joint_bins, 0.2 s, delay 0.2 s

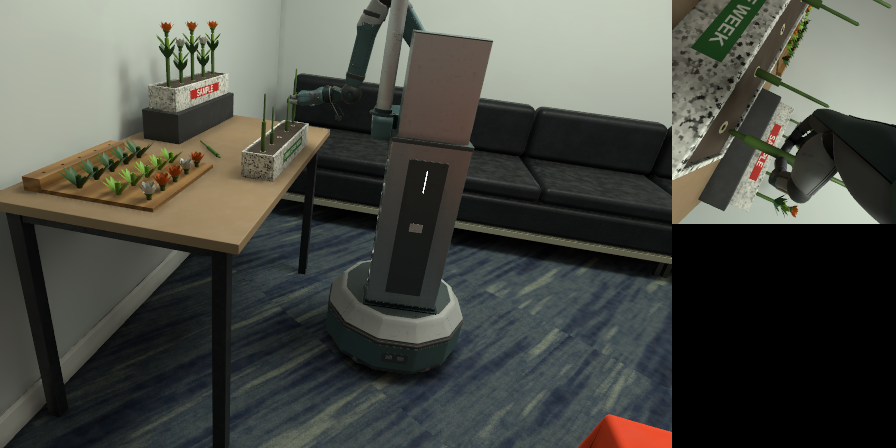R joints -85 31 141 -71 -75, 131 515 927, 64 71 -31, -72 69 10, 2, tips 18 34 106, 19 57 107, 7 45 63. Torso joints 586. Base. Camera -1659 235 1281, 90 3 -43, 8 -99 11

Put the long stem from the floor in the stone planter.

128 133 127 124 128 0 128 128 128 128 128 128 128 128 128 128 128 128 128
